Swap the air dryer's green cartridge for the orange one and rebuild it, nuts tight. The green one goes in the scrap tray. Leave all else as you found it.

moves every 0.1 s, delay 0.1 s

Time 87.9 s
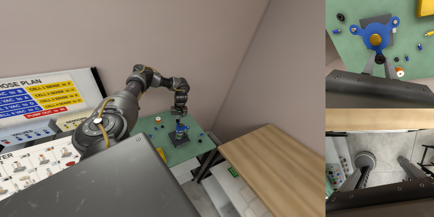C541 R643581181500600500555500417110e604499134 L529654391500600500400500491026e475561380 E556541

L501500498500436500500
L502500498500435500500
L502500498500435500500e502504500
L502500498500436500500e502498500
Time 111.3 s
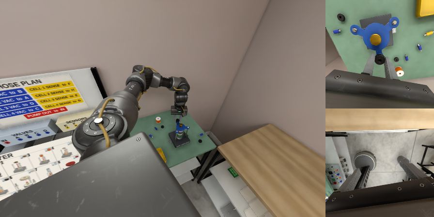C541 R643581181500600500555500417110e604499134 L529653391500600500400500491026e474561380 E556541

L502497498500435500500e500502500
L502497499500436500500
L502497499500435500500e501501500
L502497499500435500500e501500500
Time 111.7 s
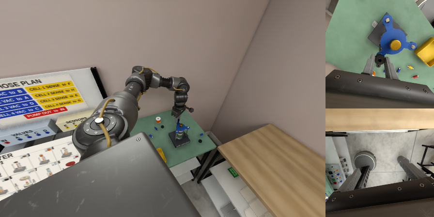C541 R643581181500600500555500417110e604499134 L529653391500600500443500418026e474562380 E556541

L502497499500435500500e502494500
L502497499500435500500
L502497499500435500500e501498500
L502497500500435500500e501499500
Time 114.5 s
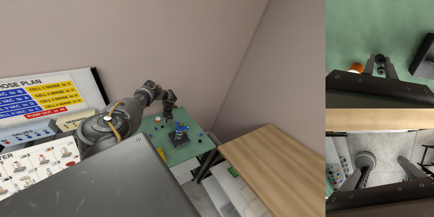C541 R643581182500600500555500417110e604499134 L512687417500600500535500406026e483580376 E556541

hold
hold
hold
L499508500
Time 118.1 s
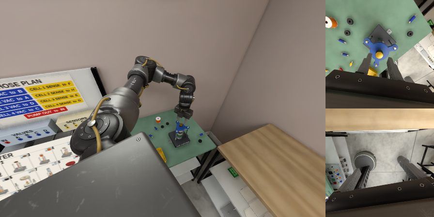C541 R643581182500600500555500417110e604498135 L534644379500600500578500438042e479551380 E556541

L499521500
L499524500
L500518500
L500510500
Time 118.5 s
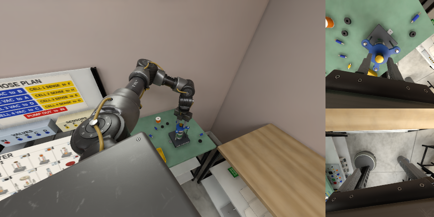C541 R643581182500600500555500417110e604498134 L534651379500600500578500438042e480554380 E556541

hold
hold
L500500500500499500460
L500500500500499500460
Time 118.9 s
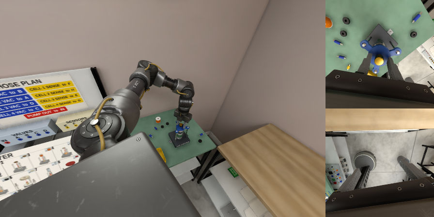C541 R643581182500600500555500417110e604498135 L534653379500600500578500438042e480556380 E556541

L500501500500500500460
hold
hold
hold
hold
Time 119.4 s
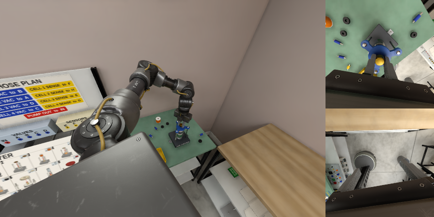C541 R643581182500600500555500417110e604498134 L534653379500600500579500438023e480556380 E556541

hold
L500493500
L499485500
L497478501
L491478503
L475484510
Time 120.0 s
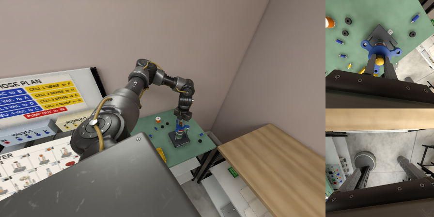C541 R643581182500600500555500417110e603498134 L533649379500600500578500438023e478553380 E556541

L458492518500499500500e457494502
L444502524e447500500
L440509526e447503497
L438515526500499500500e448507494
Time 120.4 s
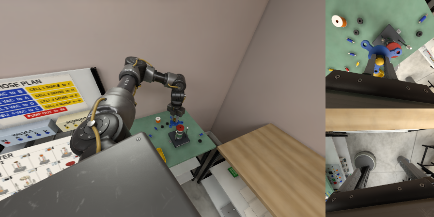C541 R643581182500600500555500417110e603498135 L519645385500600500579500438023e464551380 E556541

L441517525
L441519524
L441521524
L441524524501499500500
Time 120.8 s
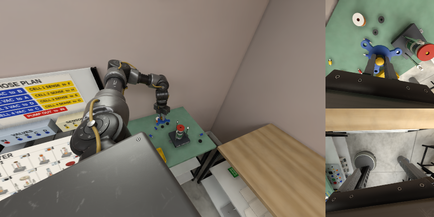C541 R643581182500600500555500417110e604498134 L496652395500600499579499439023e445555377 E556541

L442527524
L444530524500499500500
L447532523
L450537521500499501500
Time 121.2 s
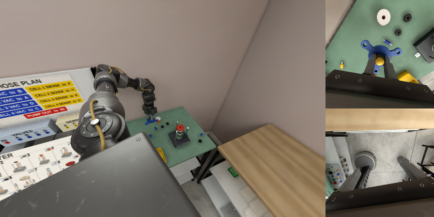C541 R643581182500600500555500417110e604498134 L474662404500600499580499440023e434558374 E556541

L457540518
L471539512501499500500
L485534506
L495521502
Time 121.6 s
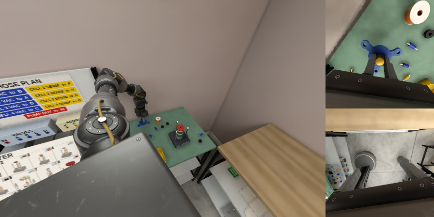C541 R643581182500600500555500417110e604498134 L457677412500600499580500441023e435564374 E556541

hold
hold
hold
hold
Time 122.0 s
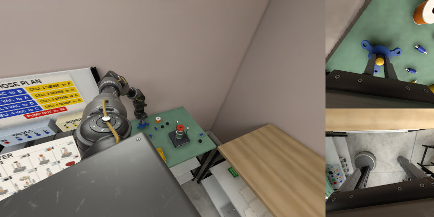C541 R643581182500600500555500417110e604498134 L455683412500600500581500441023e437566374 E556541

L500508500
L500516500
L500518500
L501512500500500500519
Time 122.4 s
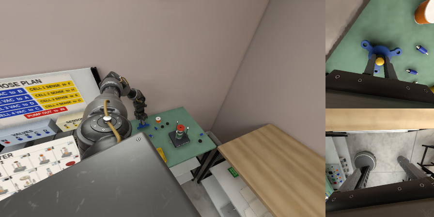C541 R643581182500600500555500417110e604498134 L456686412500600500581500441023e439568375 E556541

L501506500
hold
hold
hold
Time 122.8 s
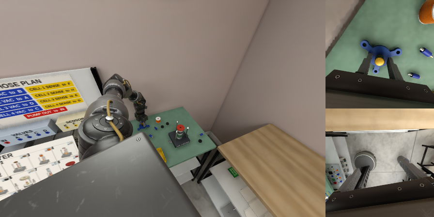C541 R643581182500600500555500417110e604498134 L456689412500600500581500441042e441571375 E556541

hold
L500487500
L503474498
L516463493
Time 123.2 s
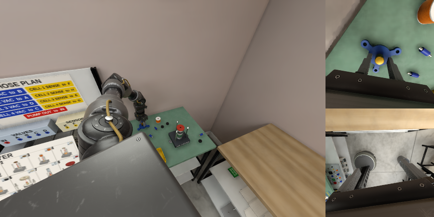C541 R643581181500600500555500417110e603498134 L456686412500600500581500441042e440570375 E556541

L531461485500501500532
L546463480
L554466477
L558469476
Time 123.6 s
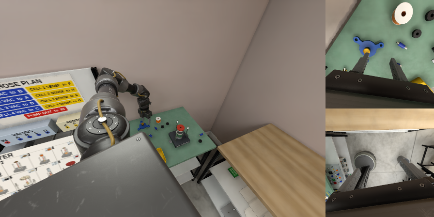C541 R643581182500600500555500417110e604498135 L469672407500600500580500440065e435562374 E556541

L560471475499501500500
L560474475
L561475474500502500500
L560476474
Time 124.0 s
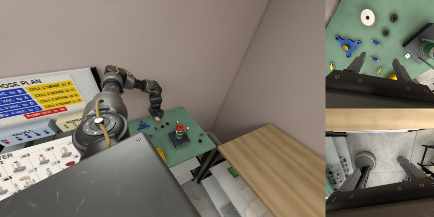C541 R643581182500600500555500417110e604498134 L492661397500600500580500440074e442560376 E556541

L561477474e546492510
L561480473
L561482474499501500500
L558486475
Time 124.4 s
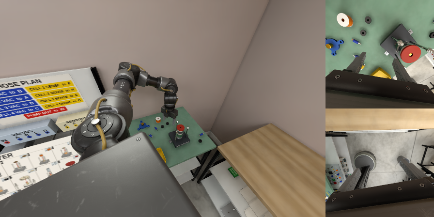C541 R643581182500600500555500417110e603498134 L515652387500600500579500439074e458557380 E556541

L552491478
L535503484
L519513491500500500500
L506513497
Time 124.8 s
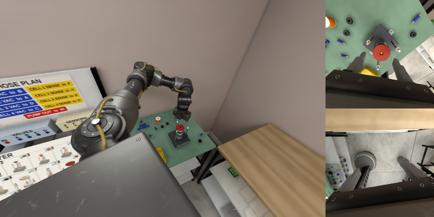C541 R643581182500600500555500417110e603498135 L532649379500600500579500438074e476557380 E556541

hold
hold
hold
hold
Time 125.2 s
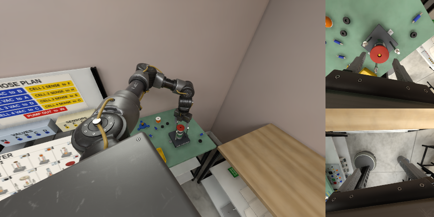C541 R643581182500600500555500417110e604498134 L534653379500600500579500438074e479559380 E556541

L501510500
L500520500
L499527500
L499526500e505512498
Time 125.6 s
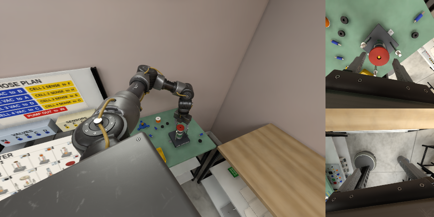C541 R643581182500600500555500417110e603498135 L534658379500600500579500438074e479561380 E556541

L500521500e505509498
L500515500e504505499
L500508500e502503500
Le501502500
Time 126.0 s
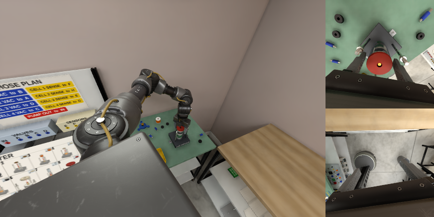C541 R643582182500600500555500417110e604498134 L534666379500600500579500438074e481565379 E556541

hold
L499500500500500500460
L500501500500500500460
L500500500500500500460
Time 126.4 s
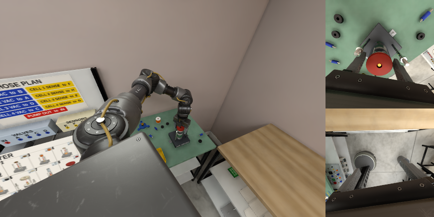C541 R643582182500600500555500417110e604499134 L534666379500600500579500438068e482566379 E556541

L500499500500500500460
L500499499500500500490
L500499499500500500490
L500499500500500500490
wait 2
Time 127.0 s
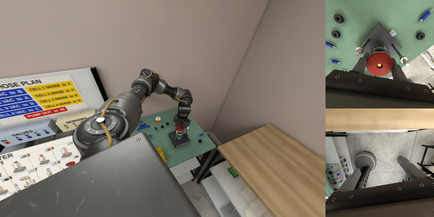C541 R643581182500600500555500417110e604499134 L534666379500600500579500438057e481566379 E556541

L500500499
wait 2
L500486500
L501472500
L501461500
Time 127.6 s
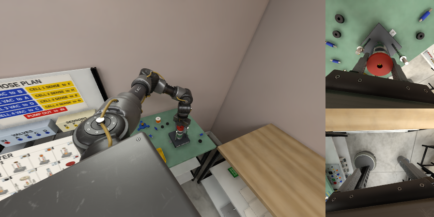C541 R643581181500600500555500417110e604499134 L534663379500600500579500438057e481565379 E556541

L499459499
L499458499
L500459500e496472501
L501458501e498465500
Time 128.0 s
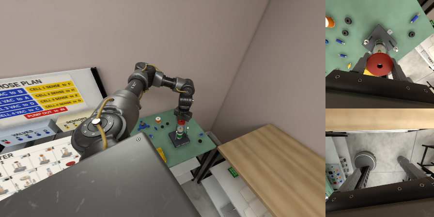C541 R643582182500600500555500417110e604499134 L534648379500600500579500438057e478558380 E556541

L500457503e499462498
L498455513e494470498
L496456526500501500500
L493471542
